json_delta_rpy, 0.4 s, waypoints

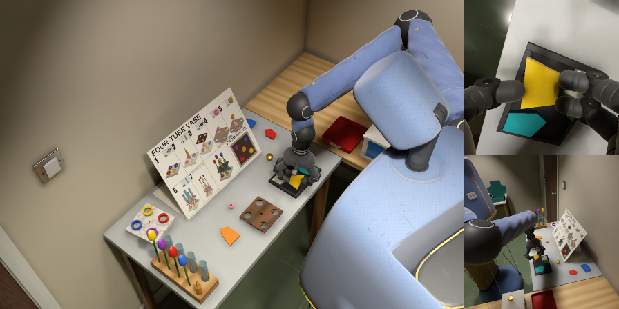R 569 -147 58, 8 1 -100, 80 59 7, 33, tips 0 -29 159, 15 26 160, -15 26 160. Base. Camera -281 578 1460, 58 -32 -75, -53 -84 -5

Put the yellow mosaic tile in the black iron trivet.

{"arm": {"position": {"x": 13.3, "y": -46.0, "z": -22.4}, "rotation": {"roll": -0.8, "pitch": 4.4, "yaw": -12.7}, "grip": 0.12, "thumb": {"thumb_x": 0.0, "thumb_y": 8.7, "thumb_z": -3.6}, "index": {"index_x": 0.0, "index_y": -6.8, "index_z": -2.5}, "middle": {"middle_x": 0.0, "middle_y": -7.9, "middle_z": -3.3}}}
